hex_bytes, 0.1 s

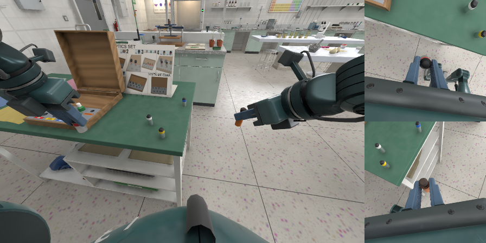R 170 207 273, -31 71 64, 90 -1 44, 17. L -287 209 251, 1 96 26, 100 1 -8, 22. Base. Head 6 40. Camera 1182, 0 64 76, 100 0 0

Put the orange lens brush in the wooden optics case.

800800800800800800E38800800800800800800DA080083C7EA800800
